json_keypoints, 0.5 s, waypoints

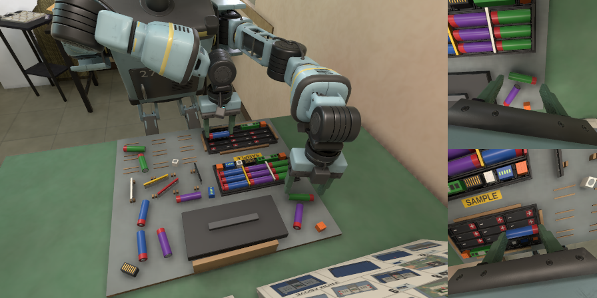R 436 100 62, -1 0 -100, -7 -100 0, 64. L 704 240 57, 0 0 -100, 35 94 0, 75. Base. Camera 970 -78 546, -66 24 -71, 32 95 3
{"right": {"points": [437.1, 100.7, 181.7, 439.4, 142.4, 61.5, 433.5, 58.3, 61.8]}, "left": {"points": [704.2, 239.9, 177.2, 721.0, 284.1, 57.0, 687.6, 195.0, 57.3]}, "base": [0.0, 0.0, 0.000]}

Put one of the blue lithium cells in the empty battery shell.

{"right": {"points": [440.4, 99.1, 166.1, 443.4, 140.2, 46.2, 437.6, 58.4, 46.0]}, "left": {"points": [705.8, 240.5, 159.4, 722.6, 284.7, 39.3, 689.1, 195.6, 39.5]}}
